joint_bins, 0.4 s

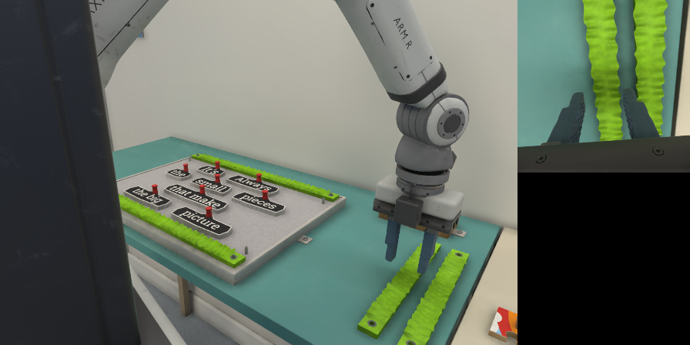R joints 110 38 105 1 37 -34, -121 -497 846, 1 0 -100, -97 -23 -1, 39. Torso joints 482. Base. Camera -386 -16 1183, 75 -55 -36, -59 -81 0

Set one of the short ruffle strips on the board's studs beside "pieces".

128 131 127 128 126 126 91 128 128 128 128
